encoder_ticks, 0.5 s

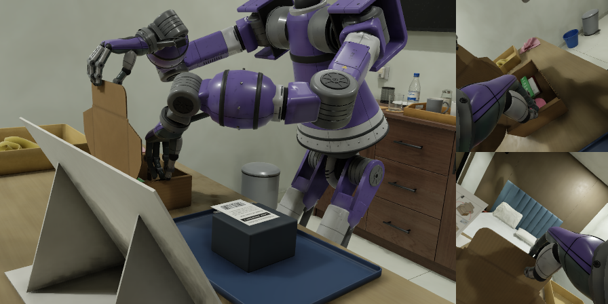R joints 83 33 -56 111 16 -82 58, 610 -89 282, 44 0 -90, 90 1 44, 18, tips 15 29 124, 21 63 126, 4 63 126, -12 64 122. L joints 81 30 -64 78 91 -69 -54, 524 56 91, 1 0 -100, -1 100 0, 0, tips 15 -40 124, 21 -50 125, 4 -47 123, -13 -51 121. Torso joints 459. Base. Camera 1023 987 417, -57 -79 -25, -82 57 4
2992,2421,1415,3315,2229,1117,2707,18,15,29,124,21,63,126,4,63,126,-12,64,122,2969,2394,1322,2932,3083,1268,1429,0,15,-40,124,21,-50,125,4,-47,123,-13,-51,121,459,0,0,2048

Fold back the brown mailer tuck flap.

2992,2421,1414,3315,2229,1118,2707,0,15,37,124,21,51,125,4,51,125,-12,55,122,2965,2393,1320,2928,3080,1270,1426,0,18,-61,115,20,-38,120,4,-44,122,-13,-51,122,459,0,0,2048
